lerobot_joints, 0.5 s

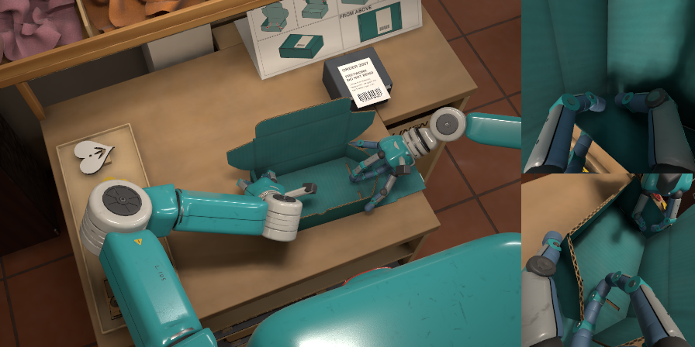R joints 44 57 -64 101 122 -38 19, 417 -120 35, 1 85 -52, 100 -2 0, 126, tips 0 -72 123, 5 0 123, 0 76 122, -4 0 123. L joints 84 32 -102 114 -146 78 -19, 462 83 33, 65 0 -76, -54 -70 -47, 21, tips 0 20 119, 12 0 118, 0 -14 118, -15 0 118. Torso joints 473. Base. Camera -56 225 1168, 43 -13 -89, -33 -94 -2
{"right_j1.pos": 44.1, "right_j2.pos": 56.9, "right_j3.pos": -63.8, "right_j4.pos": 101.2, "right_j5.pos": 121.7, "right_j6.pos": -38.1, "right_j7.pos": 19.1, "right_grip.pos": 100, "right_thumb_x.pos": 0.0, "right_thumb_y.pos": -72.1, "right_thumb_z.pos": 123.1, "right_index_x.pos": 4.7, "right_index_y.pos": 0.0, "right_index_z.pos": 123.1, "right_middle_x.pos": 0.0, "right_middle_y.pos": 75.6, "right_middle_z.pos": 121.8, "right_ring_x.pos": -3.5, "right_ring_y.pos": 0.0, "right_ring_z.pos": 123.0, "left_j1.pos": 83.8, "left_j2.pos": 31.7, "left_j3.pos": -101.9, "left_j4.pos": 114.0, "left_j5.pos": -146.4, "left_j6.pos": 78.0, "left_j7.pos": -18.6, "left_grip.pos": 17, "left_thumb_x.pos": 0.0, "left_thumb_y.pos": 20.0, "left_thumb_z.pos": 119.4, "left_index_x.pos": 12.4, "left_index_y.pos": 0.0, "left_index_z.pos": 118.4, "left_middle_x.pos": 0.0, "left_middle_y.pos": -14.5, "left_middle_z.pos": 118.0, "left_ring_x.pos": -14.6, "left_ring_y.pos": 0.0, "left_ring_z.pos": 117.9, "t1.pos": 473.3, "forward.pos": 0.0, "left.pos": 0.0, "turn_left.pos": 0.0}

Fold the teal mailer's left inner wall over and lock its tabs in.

{"right_j1.pos": 44.1, "right_j2.pos": 56.8, "right_j3.pos": -63.7, "right_j4.pos": 100.8, "right_j5.pos": 121.9, "right_j6.pos": -38.5, "right_j7.pos": 18.8, "right_grip.pos": 95, "right_thumb_x.pos": 0.0, "right_thumb_y.pos": -61.1, "right_thumb_z.pos": 126.6, "right_index_x.pos": -11.4, "right_index_y.pos": 0.0, "right_index_z.pos": 113.0, "right_middle_x.pos": 0.0, "right_middle_y.pos": 55.0, "right_middle_z.pos": 128.2, "right_ring_x.pos": 12.4, "right_ring_y.pos": 0.0, "right_ring_z.pos": 112.9, "left_j1.pos": 82.1, "left_j2.pos": 30.6, "left_j3.pos": -102.9, "left_j4.pos": 111.6, "left_j5.pos": -147.9, "left_j6.pos": 76.8, "left_j7.pos": -18.4, "left_grip.pos": 18, "left_thumb_x.pos": 0.0, "left_thumb_y.pos": 20.2, "left_thumb_z.pos": 119.5, "left_index_x.pos": 7.0, "left_index_y.pos": 0.0, "left_index_z.pos": 116.8, "left_middle_x.pos": 0.0, "left_middle_y.pos": -13.1, "left_middle_z.pos": 117.7, "left_ring_x.pos": -13.2, "left_ring_y.pos": 0.0, "left_ring_z.pos": 117.9, "t1.pos": 472.9, "forward.pos": 0.0, "left.pos": 0.0, "turn_left.pos": 0.0}
